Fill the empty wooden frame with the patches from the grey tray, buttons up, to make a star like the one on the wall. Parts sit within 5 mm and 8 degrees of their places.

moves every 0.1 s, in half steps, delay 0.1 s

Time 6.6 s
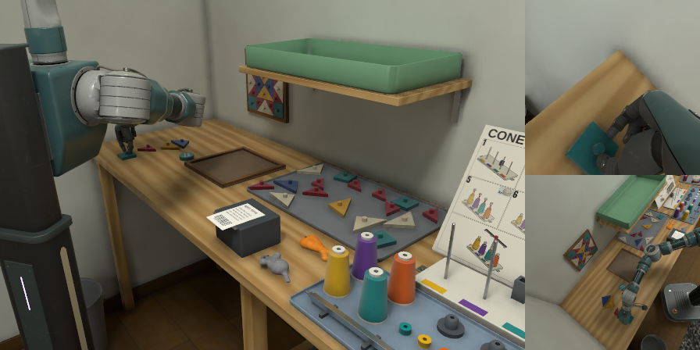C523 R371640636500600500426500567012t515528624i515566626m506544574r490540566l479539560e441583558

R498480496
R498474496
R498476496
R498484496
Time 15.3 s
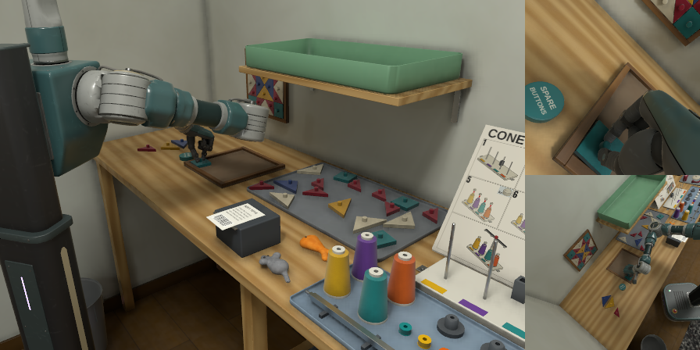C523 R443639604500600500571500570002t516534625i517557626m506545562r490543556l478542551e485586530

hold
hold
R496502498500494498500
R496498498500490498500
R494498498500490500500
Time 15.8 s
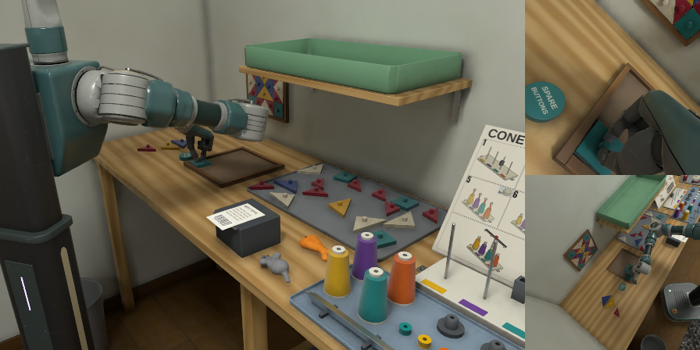C523 R442639604500600500571499571002t516534625i517557626m506545562r490543556l478542551e485586530

R494498498500494500500
R494500498
R496502498
hold
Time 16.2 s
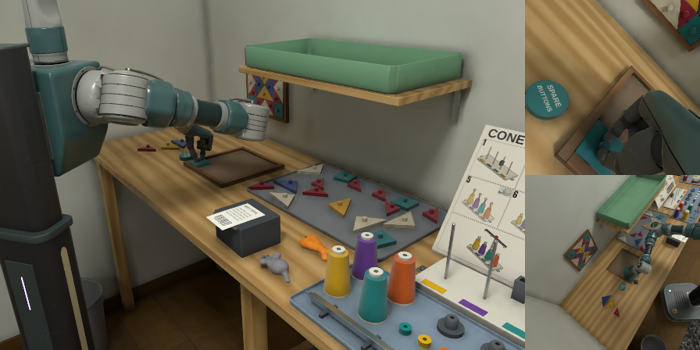C523 R442639604501600500567499574002t516534625i517557626m506545562r490543556l478542551e486586529

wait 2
Rt500505499i500495498
Rt499500500i500499500
Rt500499500i500501500
R498502498t500498500i500502500
Rt500498500i500502500
Rt501497500i500503500
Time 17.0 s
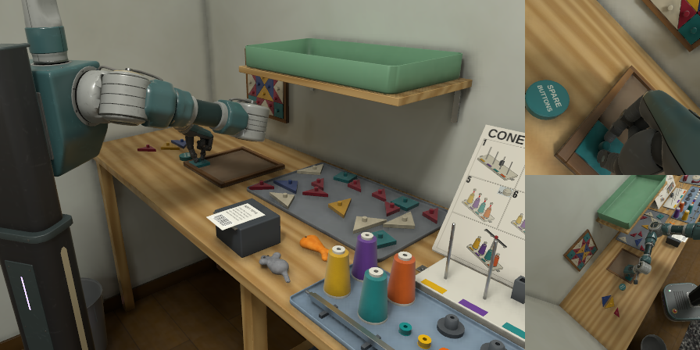C523 R442639604501600500567499574004t516532625i517558626m507545562r490543556l478542551e486586529

Rt500493500i499508500m500499504r500499502l500499503
Rt500492499r500498506
Rt499493499i498507499m500499508r500499505l501498506
Rt499495499m500500505
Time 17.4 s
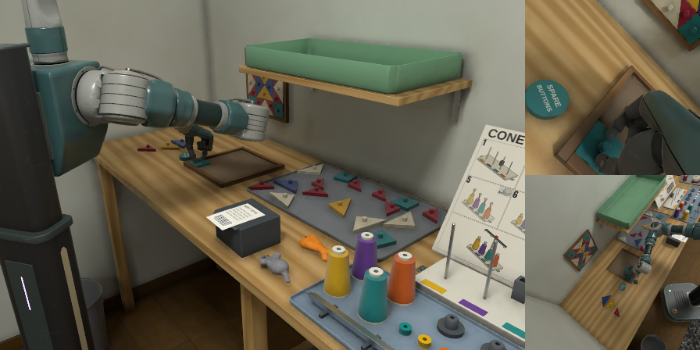C523 R442639604501600500567499574012t516527624i516564626m507544565r490542559l478541553e486586529

R500490498t499501500m500500504r500500502l500500503
R504472496t500501501m500500505r500499504l500500503
R525456488t500506500i501495499m500500503r500499503l501500502e528472478
R559452478500502500500t501509498i502491498m500500498r500500499l501500498e547464455
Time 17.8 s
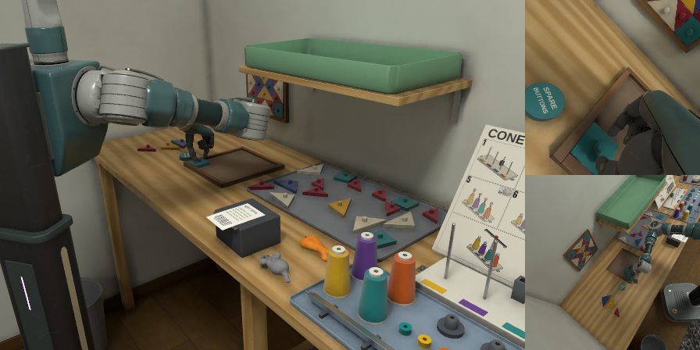C523 R443637604501600500567499574016t515525624i515568625m507544571r490541563l478540558e486585529

R596462467500506500500t500501500i500501500m500500501r500500501l501500501e559466428
R619480459500508502500t500502500i500500501m500500501l500500501e561474407
R629494455498508500500t499497501i499504501m499500503e559474398
R633498454500508500500t500501500i500499500
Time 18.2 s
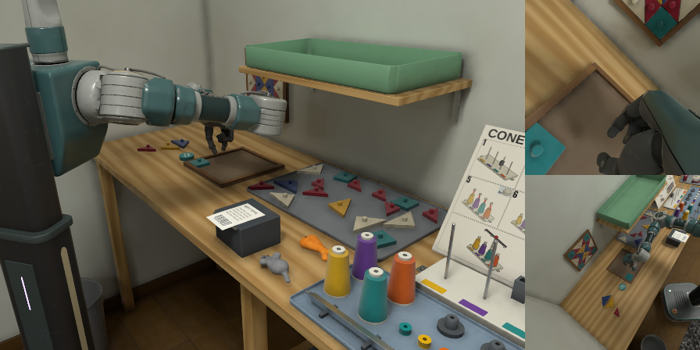C523 R463629597500600500570500571010t515529624i516565625m507544573r490540565l479539559e496578517

R633498456500508500500t500499500i499500500
R633500454500508500500
R631500454500508498500
R631500454500508498500
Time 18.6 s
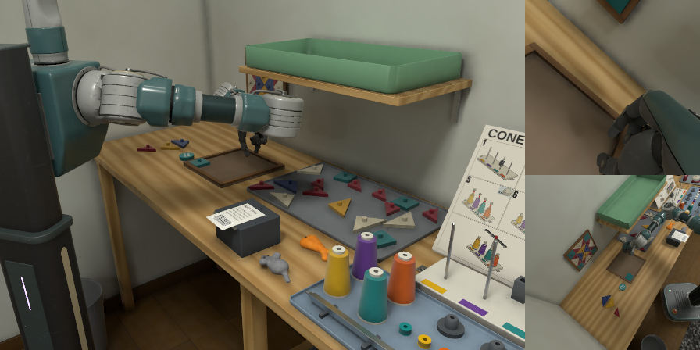C523 R490629588500600500574500567011t515528624i515566625m506544574r490540566l479540559e505573497

R633498456500508500500e511474435
R633500454500508500500e508474443
R631498454500510500500
R631500454500510498500
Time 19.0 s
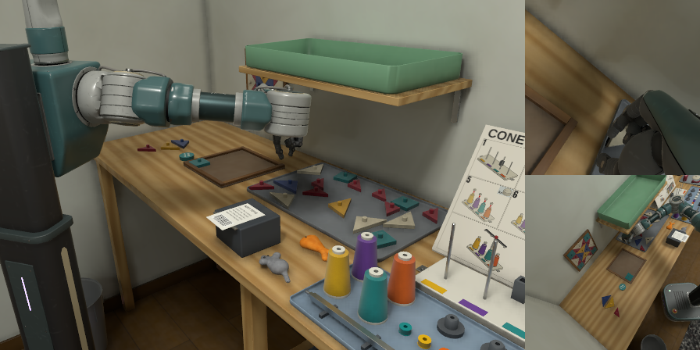C523 R517629580500600500577500563011t515528624i515566625m506544574r490540566l479540559e508568482

R631502454502508498500
R629506455502508500500
R617508459500508500500
R598510465500506498500
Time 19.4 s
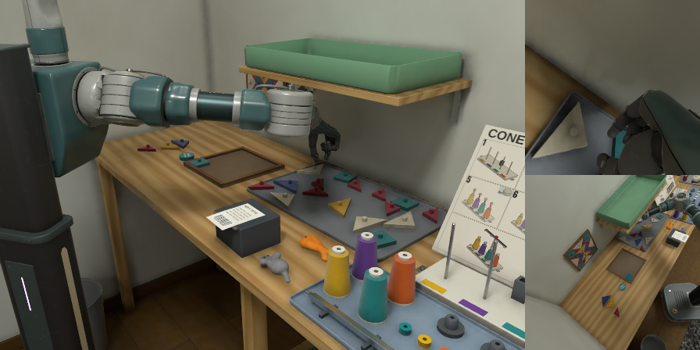C523 R544630571499600500581500558011t515528624i515566625m506544574r490540566l479540559e508565474

R572510473500504498500
R551508480
R527506488500502500500
R508502495
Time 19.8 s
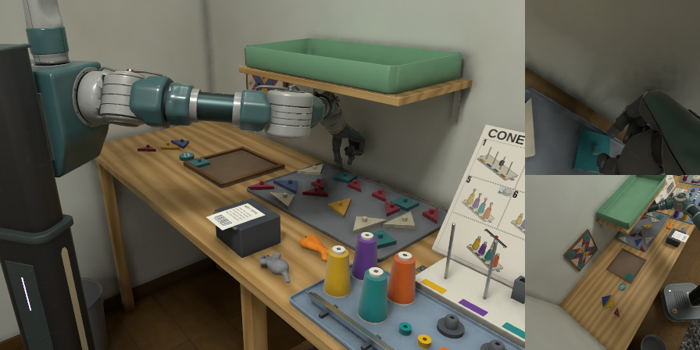C523 R559632566500600500583500556011t515528624i515566625m506544574r490540566l479540559e508566473

hold
hold
hold
R494514498
R494528500
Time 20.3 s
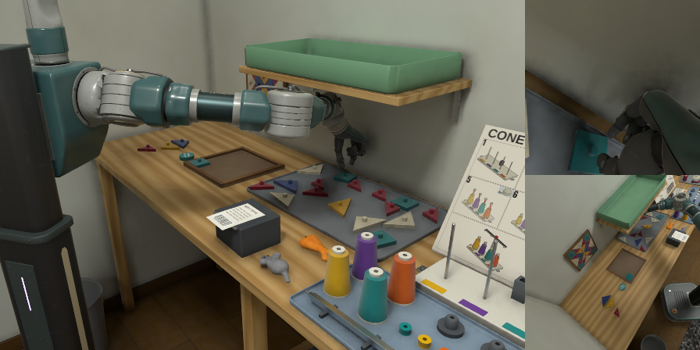C523 R560632566500600500583500556011t515528624i515566625m506544574r490540566l479540559e508566474

R494534500
R496528500
R494522496
R494516498i501500500
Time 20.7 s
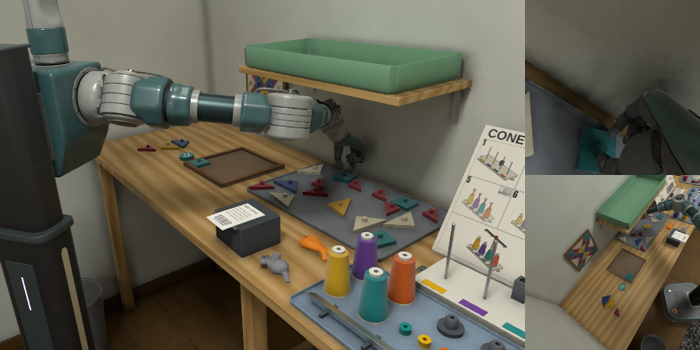C523 R560638566500600500583500556011t515528624i515566625m506544574r490540566l479540559e508567475

hold
R496502498
Rt500502500i500498500
Rt500507499i500494499m500500497r500500498l500500498
Rt500508498i500492498r500500497l501500497
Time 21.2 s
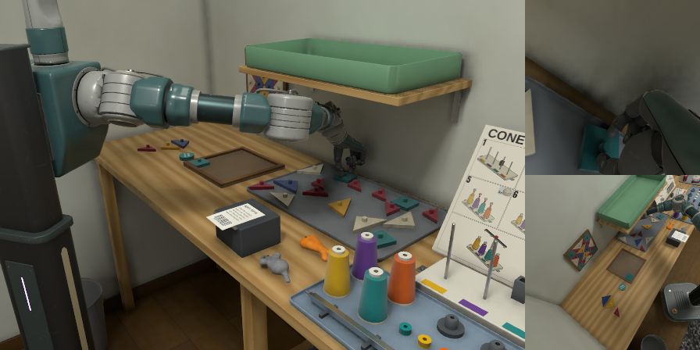C523 R560640566500600500583500556011t515529624i516565625m506544574r490540566l479540559e507568475

Rm500500497
Rt500505499i500496499m500500497r500500497l501501498
R494490498m500500497r500500497l501500498
R490472501m500500497l500500498
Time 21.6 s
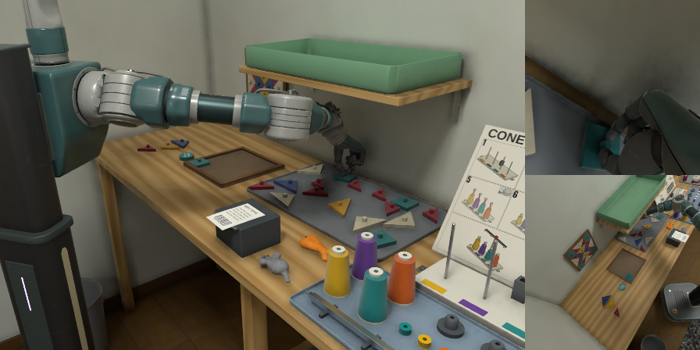C523 R560640566500600500583500556002t515534623i516559624m506544570r490540562l479540556e507568475

R475454514500502500500i501496499m500500497r500500497l500500498e501492520
R450442532502506500500t500501500i500498500m500500497l500500498
R422452554500508500500t500500501i500500501m500501498r500501498l500501498
R399474569500510500500r500501500l500501500
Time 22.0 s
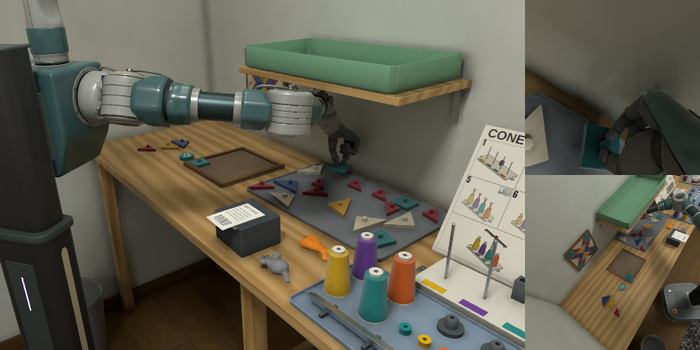C523 R554631570500600501584500554002t515534623i516559624m506544566r490540559l479540553e508566475

R387494578500510500500t501502500i500498500m500500501l500500501
R383500579500512500500i500498499r500501501
R383500579500512500500t500504499i500496499m500499502r500500501
R383500579500512500500t500503499m500500501e479524600
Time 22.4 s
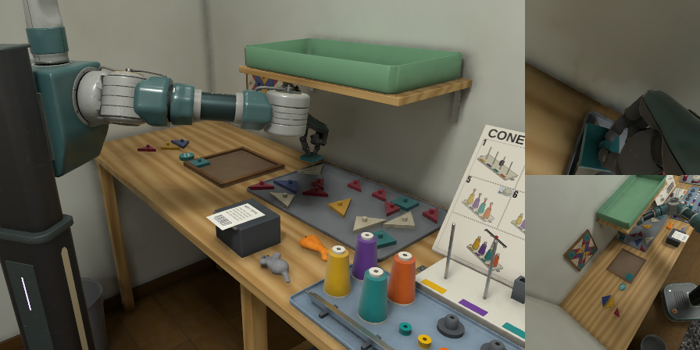C523 R532629586500600500588500547002t515534624i516559625m506544567r490541559l478540554e507569487

R383500579500510500500e472524606
R385500578498510500500m500500501e464520609
R385502578498510502500e456520609
R385500578500512500500
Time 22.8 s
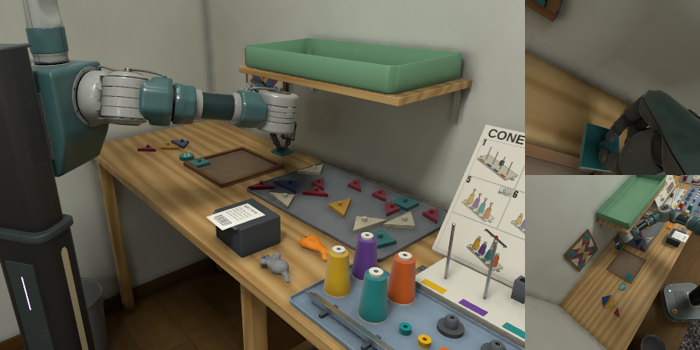C523 R510629602500600500592500540001t515535624i516559625m506544568r490541560l478540554e502573506

R385502576500512500500
R387504576500512500500
R399508569500510500500
R412512558500508500500e431510577
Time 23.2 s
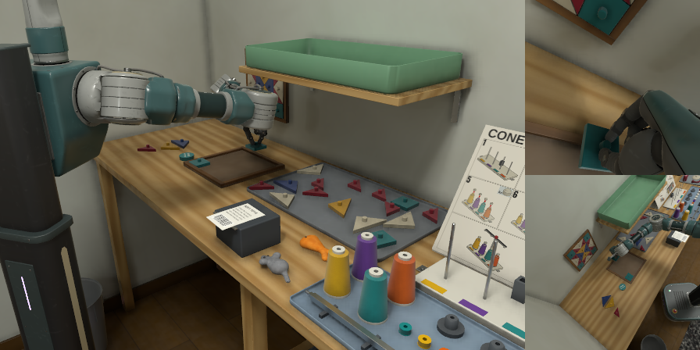C523 R488630618500600500595500533001t515535624i516559625m506543568r490541560l478540554e491576527

R435512543500506500500
R454510527502504500500
R473506514
R486502505
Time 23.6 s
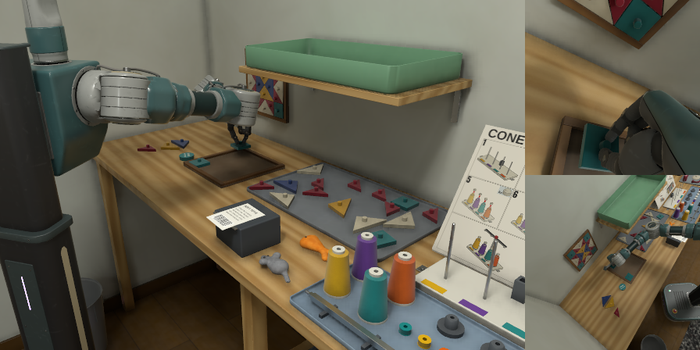C523 R476632627500600500596500529001t515535624i516559625m506543568r490541560l478540554e480578539

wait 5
R498500496
hold
hold
hold
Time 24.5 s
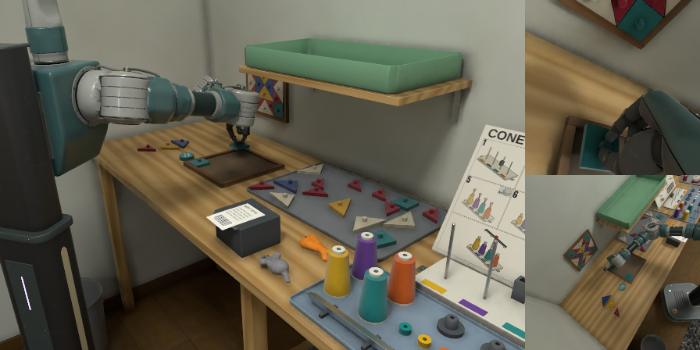C523 R475632627500600500596500529001t515535624i516559625m506543568r490541560l478540554e479578540

R496508496500496498500
R496516496502494496500
R496524496502494496500
R498524498
R498520498500500498500
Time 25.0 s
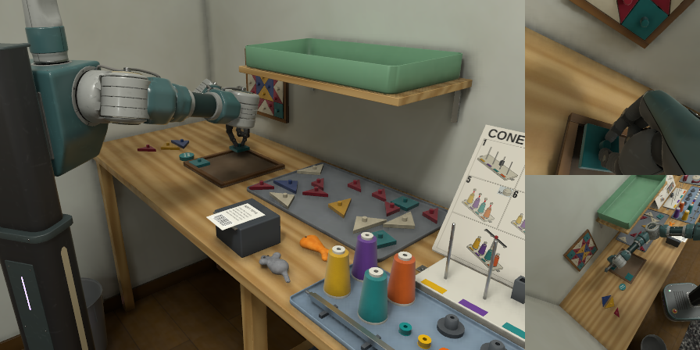C523 R475635627502600501595498532001t515535624i516559625m506543568r490541560l478540554e479579539

R496514498
R496508502
R499504508
R499504508
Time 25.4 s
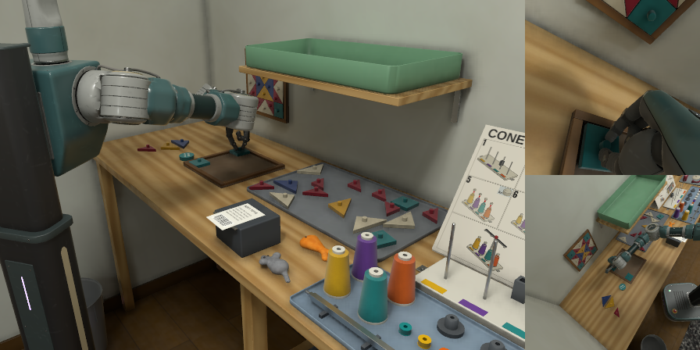C523 R475638628503600501595497532001t515535624i516559625m506543568r490541560l478540554e478581540

R496504502
R498504498
R498502496
hold
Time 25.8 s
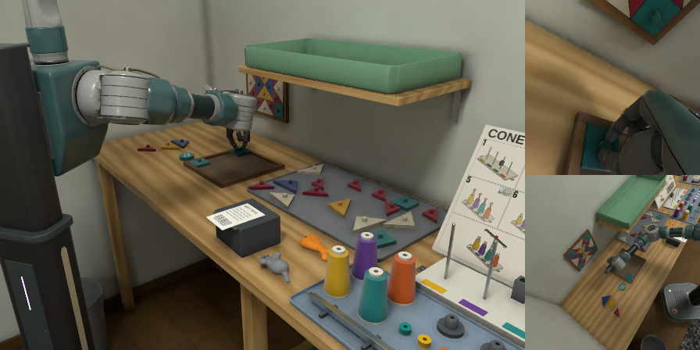C523 R475639629503600501595497532001t515534624i516559625m506543568r490541560l478540554e477581540

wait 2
Rt500501500i500499500
Rt500499500i500499500
Ri500501500
Rt500498500i500502500
Rt500497500i500503500
Rt500496500i500503500
Rt500496500i500503500
Rt500496500
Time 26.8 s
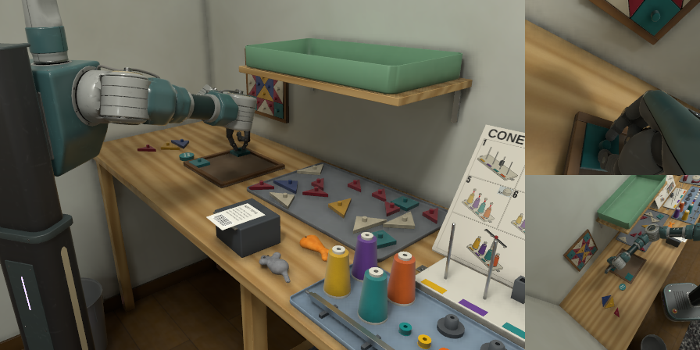C523 R475639629503600501595497532005t515532623i516561625m506544568r490541560l478540554e477581540

Rt500496501
hold
R500490496
R502474494
R519458479500500502500i499501500m500500501r500500501l500500501
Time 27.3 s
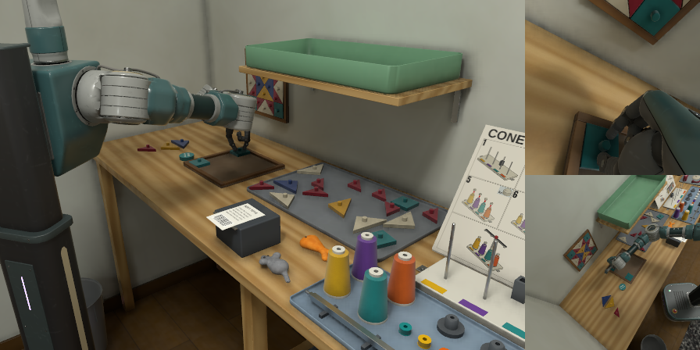C523 R475639628503600501595497532010t515529624i516563625m506544568r490541560l478540554e478581540

R541452455498502502500t500501500i499502500m500500502r500499503l500499502e546476465
R569460431498504502500t500501500m500499503r500498503l501498503e564478439
R586476416500504502500t499500500m500499503r500499503l501499503e570486421
R596494407500504502500t500499500m500500503r500500502e568494409
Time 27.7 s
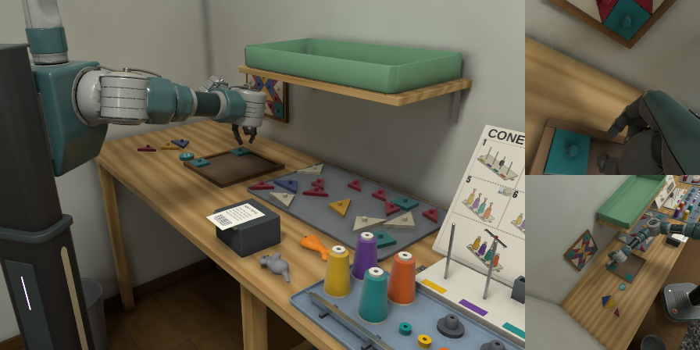C523 R481631623502600501595498531011t515528624i515564625m506543569r490540562l478540556e486577533

R597500405498504502500r500500502e561492403
R597500405498504502500m500501502r500500502l500500502
R597500405500504500500
R597500405500504500500
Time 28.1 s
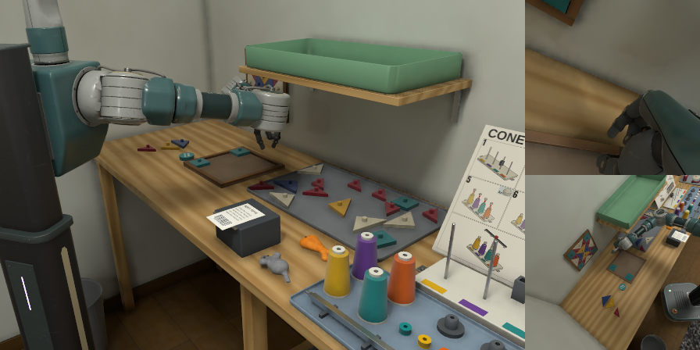C523 R503630602500600500596500528012t515528624i515565625m506543573r490540565l479539558e499574513

R595498405500504500500m500500501
R595498405500504500500
R597500405500504498500e518474414
R597500405498504498500
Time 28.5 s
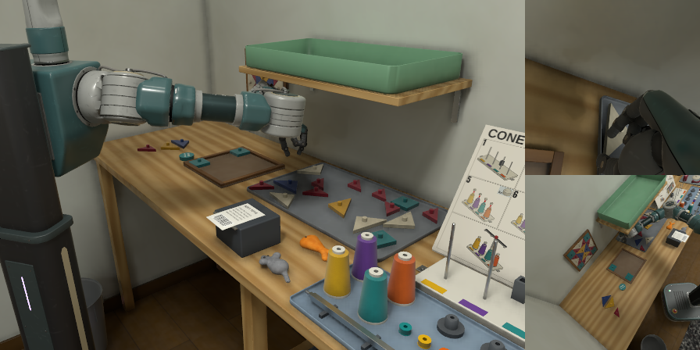C523 R523629584500600501597500525012t515528624i515565625m506543574r490540566l479539560e506571492

R597498405500506500500
R597498405
R597500403500504500500
R595500403500504498500
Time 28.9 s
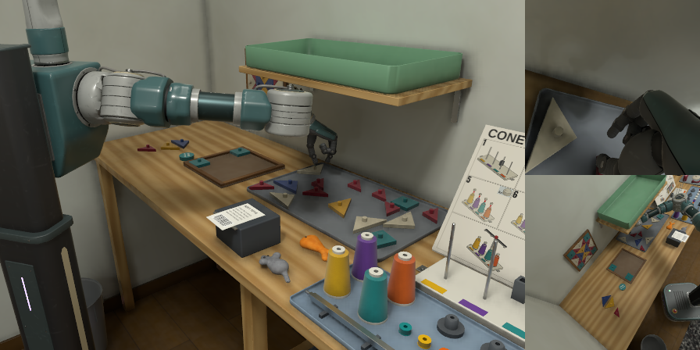C523 R543630565500600500597500522012t515528624i515565625m506543574r490540566l479539560e508565475

R595498405500504498500
R595498405500504500500
R595500405500504500500
R595502405500506500500
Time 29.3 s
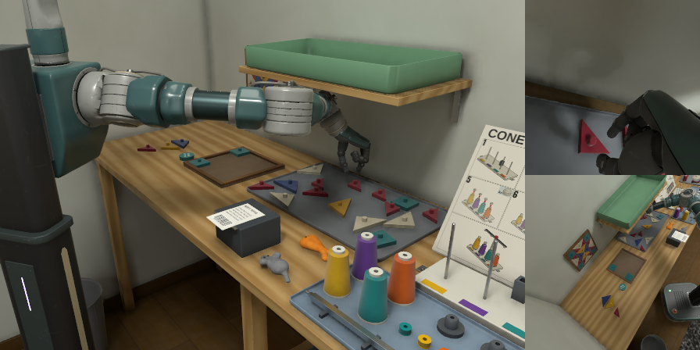C523 R563630546500600500598500520012t515528624i515565625m506543574r490540566l479539560e506561462

R592506407
R582508416500504498500
R569510427500504498500
R552510444
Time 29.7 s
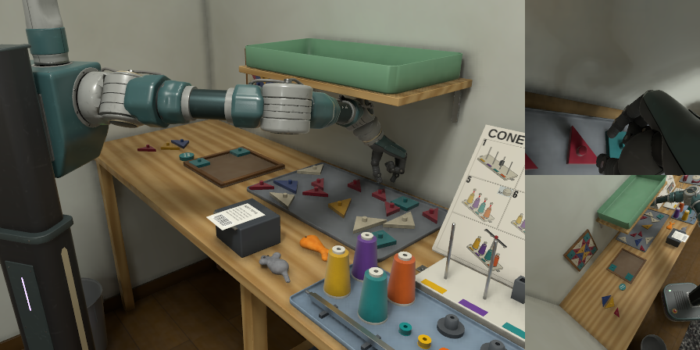C523 R580630529499600500598501517012t515528624i515565625m506543574r490540566l479539560e505559458

R535508459
R518506477
hold
hold
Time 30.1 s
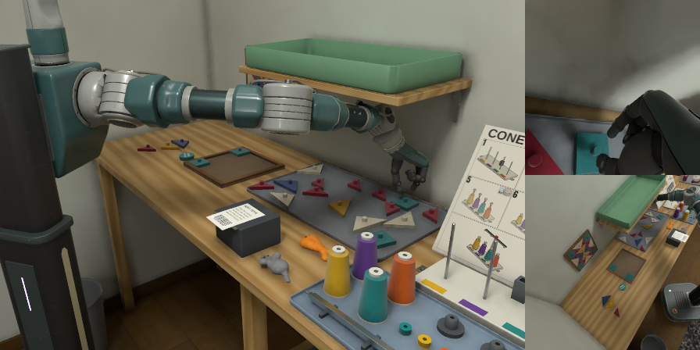C523 R591632519500600500599500516012t515528624i515565625m506543574r490540566l479539560e505559458

hold
hold
R494514498
R492528499
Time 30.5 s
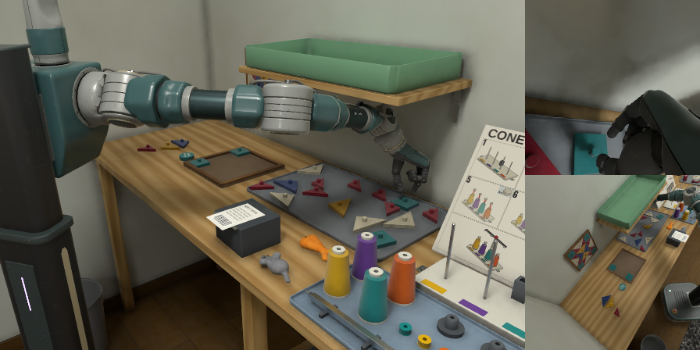C523 R592633518500600500599500516012t515528624i515565625m506543574r490540566l479539560e505559458

R492536501
R494532500
R494522498
R494514496
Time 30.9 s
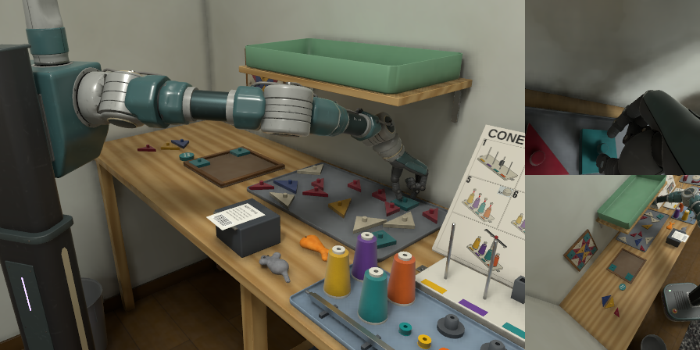C523 R592639519500600500599500516012t515528624i515565625m506543574r490540566l479539560e506561460

hold
hold
Rt499502500i500498500
Rt499504500i500496500
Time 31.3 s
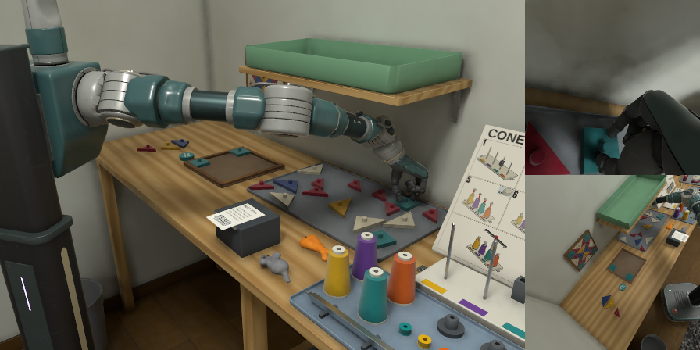C523 R592640518500600500599500516011t516528624i515565625m506543574r490540566l479539560e506561460

hold
Rt500505500i501495500
R494508498t500505500i501496500
Rt500506500i501496500
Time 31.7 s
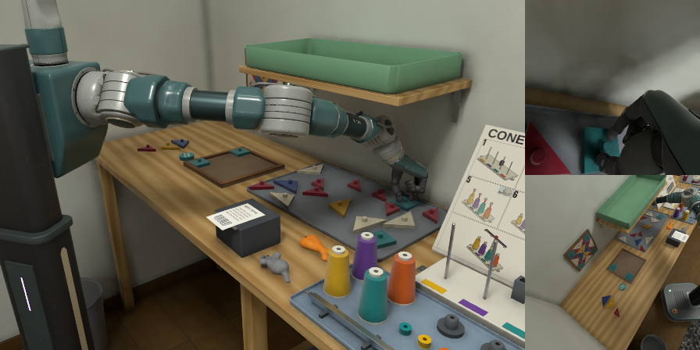C523 R592640519500600500599500516008t515529625i516561625m506543574r490540566l479539560e506562461

Rt500506499i500496500
Rt500507499i500496500
Rt500508499
Rt500504500i500501500
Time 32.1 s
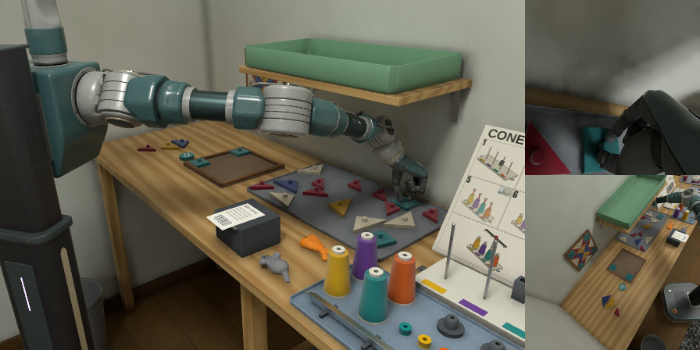C523 R592640519500600500599500516004t515532625i516557626m506543574r490540566l479539560e506562461

Rt500505498i501496498m500500499l500500499
R494508498t500509497i501491497m500500497r500501498l500500498
R494504498r500500497l501500497
R492488501m500500497
R486468505500496500500t501509497m500500497r500500497l501501497
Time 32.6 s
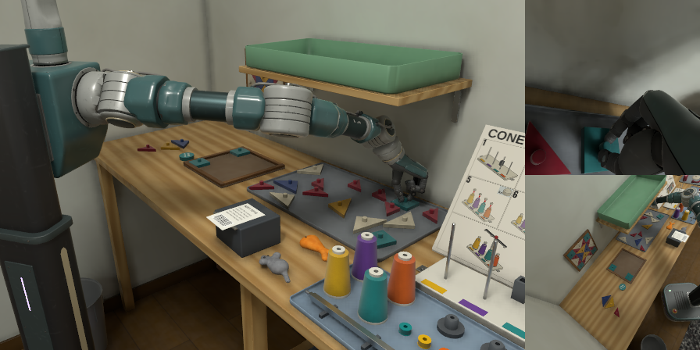C523 R592640519500600500599500516001t515533624i516556625m506543572r490540564l479539558e506562461

R464452525500484498500m500500497r500500497
R437448545500472498500m500500497l500500498
R409466569500458498500m500500497r500500497l500500498
R396486582500452500500
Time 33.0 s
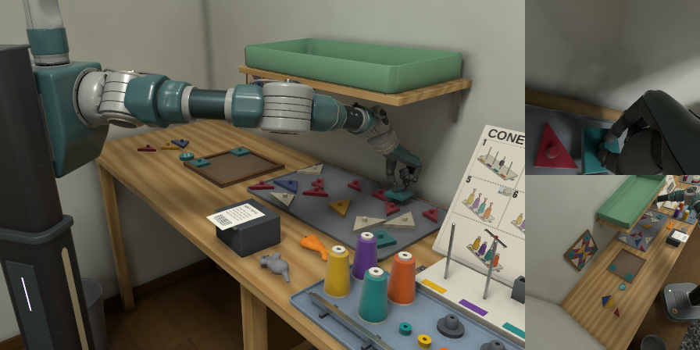C523 R586633523500600500597500525001t515534624i516556625m507544569r491540561l479539555e505558456

R388500588500446500500m500500497r500501497l500501498
R388502588500446500500
R388502588500446500500m500500497l500501498
R386500588500446502500m500501498r499501499
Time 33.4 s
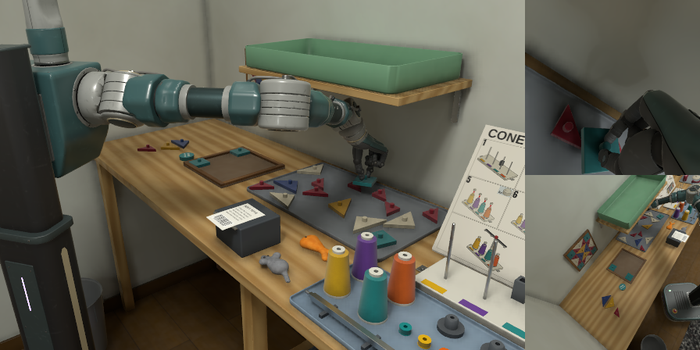C523 R565631540501600500582499557001t515534624i516556625m507544565r491541558l479540552e504557454

R386500588500446502500
R388500588500446500500
R388500588500446500500t501508498m500500499r500502499l500501499e514528557
R386500588500446500500e511528563
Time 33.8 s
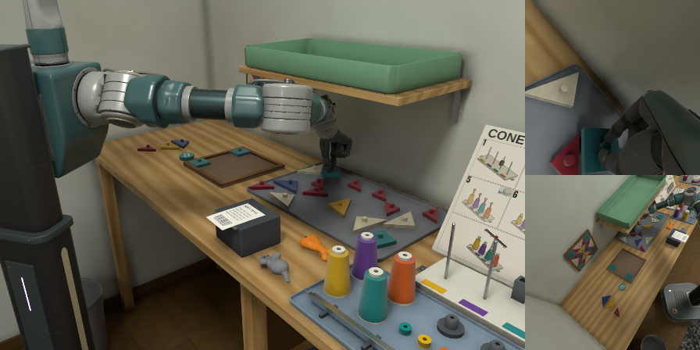C523 R544631558500600500555500583002t515534624i516556625m507545563r490541557l478541551e506560459

R386498588500446500500e509528574
R386502586500448500500
R390500586500448500500
R394502582500450502500
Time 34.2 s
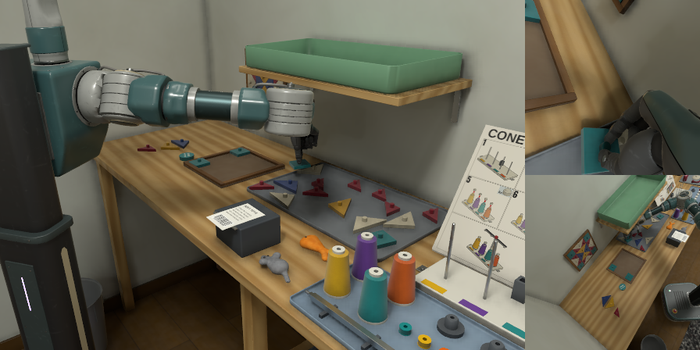C523 R522631577501600500521500598002t515533624i516556625m507545563r490543556l478542550e507564471

R407500573500456502500
R420500558500464500500
R443500540500474500500
R460502527500482500500
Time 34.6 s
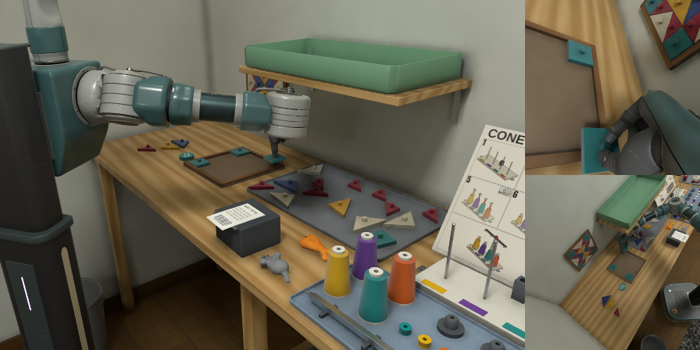C523 R504631592500600500490500599002t515533624i516556625m507545563r490543556l478542550e507570485

R481502511e496506528
R490500503502496500500
hold
R496500496
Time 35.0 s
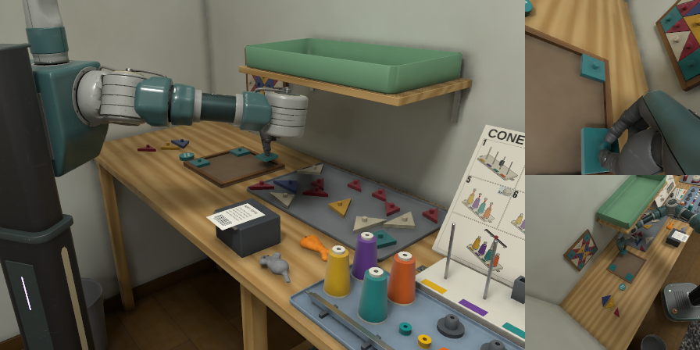C523 R499631596500600500481500598002t515533624i516556625m507545563r490543556l478542550e507570490

hold
hold
R492508501500508500500
R488516503500516500500
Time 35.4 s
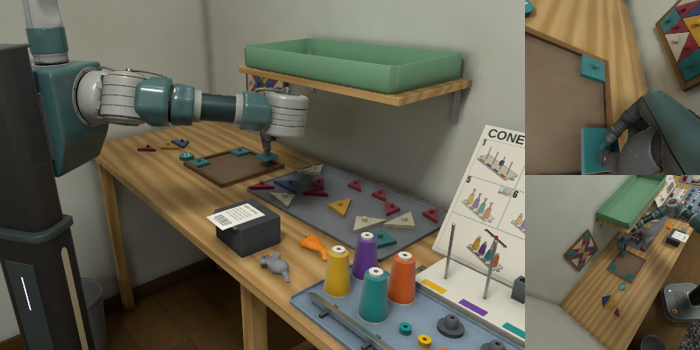C523 R499631596500600500481500598002t515533624i516556625m507545563r490543556l478542550e507570489

R488522501
R494520500
R496518498
R496516498
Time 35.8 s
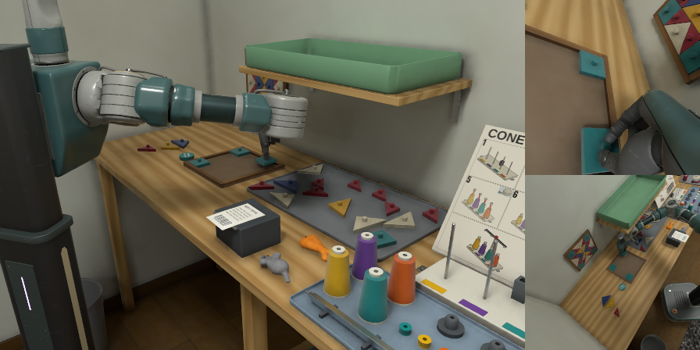C523 R498635596500600500488500599002t515533624i516556625m507545563r490543556l478542550e506571490

R496514498
R498510498
R502506496
R506502496
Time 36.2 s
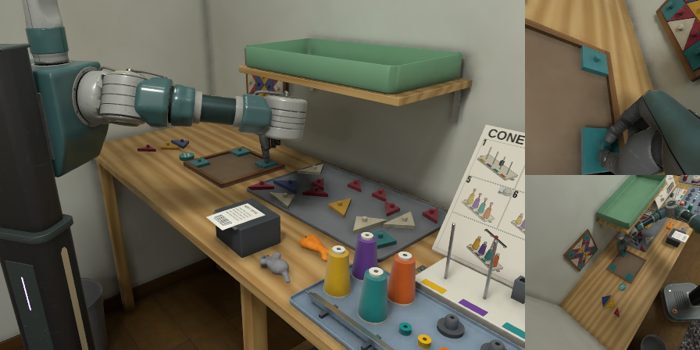C523 R498638596500600500488500599002t515533624i516556625m507545563r490543556l478542550e506573490

R504504496
R500504498
R496504498
hold
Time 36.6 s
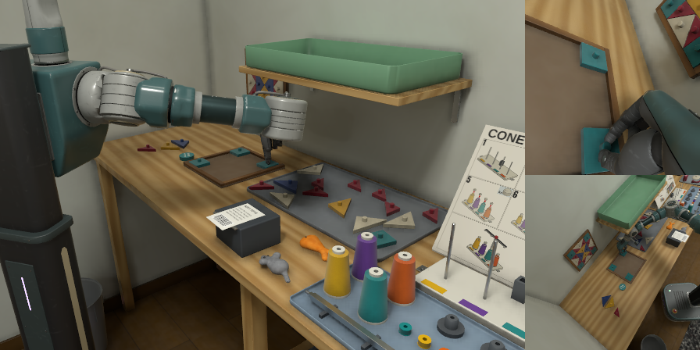C523 R499639596500600500488500599002t515533624i516556625m507545563r490543556l478542550e506573490

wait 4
R494500498
hold
hold
hold
Rt501504499i501496499
Rt499500500i500499500
